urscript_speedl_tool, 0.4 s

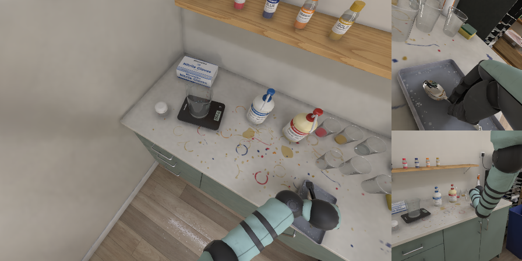R 456 699 14, 1 100 9, 99 0 -12, 2, tips 15 38 125, 21 55 126, 5 55 126, -11 50 121, -29 50 110. Base. Camera 724, 0 89 45, 100 0 0

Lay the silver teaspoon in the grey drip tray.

speedl(in_tool([0.000, 0.000, 0.007, 0.00, 0.00, 0.00]), a=5)
rq_move(255)
set_thumb([0.000, 0.000, 0.000])
set_index([0.000, 0.000, 0.000])
set_middle([0.000, -0.003, -0.003])
set_ring([0.001, 0.002, 0.000])
set_little([0.000, 0.000, 0.000])
set_base([0.000, 0.000, 0.000])
